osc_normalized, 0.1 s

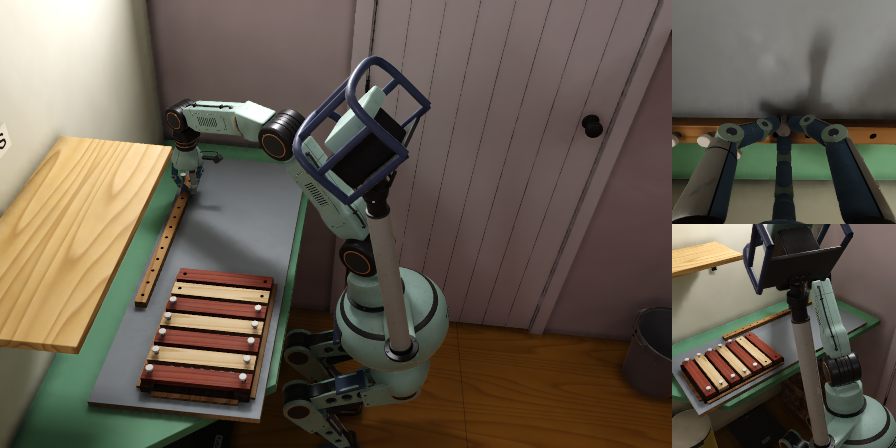R 488 -290 56, 0 0 -100, 58 81 0, 12, tips 0 -14 147, 12 7 147, -13 7 146. Base. Camera 182 1256 1262, -7 -76 -65, -100 3 6

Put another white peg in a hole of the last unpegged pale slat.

[0.000, 0.000, 0.015, 0.000, 0.000, 0.000, 1.00, 0.000, 0.009, -0.008, -0.009, -0.006, -0.008, 0.013, -0.004, -0.009, 0.000, 0.000, 0.000]
